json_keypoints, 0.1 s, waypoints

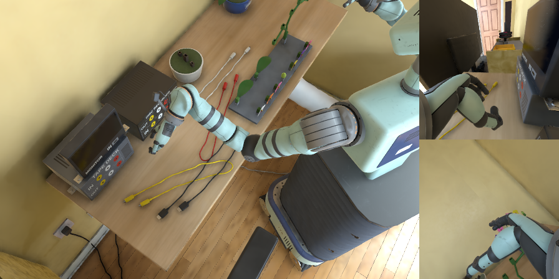R 489 -127 325, 7 99 12, 98 -9 19, 81, tips 13 -10 103, 18 89 104, 3 90 105. L 346 650 121, 29 55 -79, 89 -47 0, 18, tips 14 -18 91, 14 -61 92, 5 -36 62. Base. Camera -211 701 1182, 41 -20 -89, -44 -90 0
{"right": {"points": [481.0, -246.1, 311.0, 439.8, -122.7, 315.8, 538.2, -131.6, 334.6], "thumb": [12.6, -10.3, 103.3], "index": [17.8, 89.0, 104.3], "middle": [3.4, 89.6, 105.3]}, "left": {"points": [311.6, 585.0, 215.0, 363.1, 641.5, 120.6, 329.2, 659.3, 120.6], "thumb": [13.8, -17.8, 90.8], "index": [13.7, -61.1, 92.1], "middle": [5.3, -36.3, 62.0]}, "base": [0.0, 0.0, 0.000]}

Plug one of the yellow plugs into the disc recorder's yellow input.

{"right": {"points": [481.4, -246.6, 310.6, 440.2, -123.3, 315.5, 538.6, -132.2, 334.3]}, "left": {"points": [269.8, 628.4, 183.3, 314.3, 692.7, 90.1, 277.3, 706.6, 90.4], "thumb": [13.2, -17.1, 90.6], "index": [13.4, -61.8, 92.0], "middle": [5.3, -36.3, 62.1]}, "base": [-0.1, 0.1, 0.000]}
